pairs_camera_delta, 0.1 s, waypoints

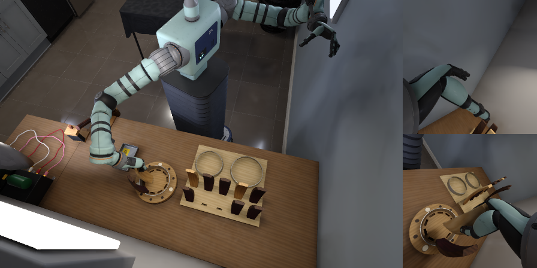R -269 147 909, -11 48 87, 99 6 9, 8, tips 13 27 105, 17 48 105, 4 48 105. L 389 -290 717, -58 80 -16, -76 -45 47, 81, tips 13 10 103, 18 -89 104, 3 -89 105. Base. Camera 1115, -5 -48 -88

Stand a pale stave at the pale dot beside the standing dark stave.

R: position x=-50 y=+3 z=+16 rotation rx=+0.6 ry=-3.2 rz=-5.8 grip=-8 thumb thumb_x=+1 thumb_y=+15 thumb_z=-5 index index_x=+0 index_y=-8 index_z=-3 middle middle_x=+0 middle_y=-5 middle_z=-2 | L: position x=+0 y=+0 z=+0 rotation rx=+0.2 ry=+0.2 rz=-0.4 | base forward=+0 left=+0 turn_left=+0.1
